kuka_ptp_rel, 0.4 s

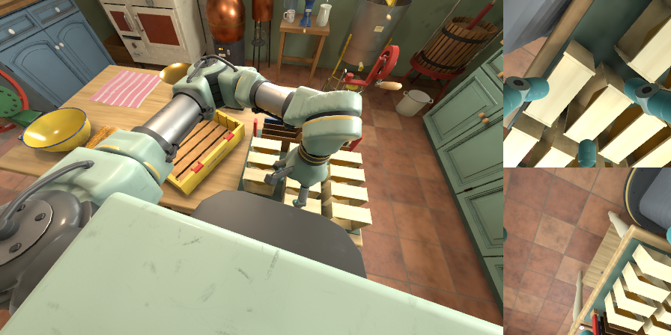R joints 130 87 -96 119 -145 165 52, 291 -459 1137, 0 0 -100, 0 100 0, 142, tips 0 -82 147, 71 41 147, -71 41 147. L joints 83 6 -80 124 -136 127 147, 308 -33 982, 0 0 -100, 27 96 0, 74, tips 0 44 146, 39 -23 146, -39 -22 146. Torso joints 383. Base. Head 18 59. Camera 90 20 1401, 48 16 -86, 31 -95 0

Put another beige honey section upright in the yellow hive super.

R: PTP_REL {A1 -0.27, A2 -0.47, A3 0.18, A4 0.06, A5 0.62, A6 -0.47, A7 0.94}
L: PTP_REL {A1 -0.09, A2 0.49, A3 0.07, A4 0.13, A5 0.07, A6 -0.17, A7 -0.27}
L: GRIP(73.8)
SET_base({forward 0.0, left 0.0, turn_left -7.31})
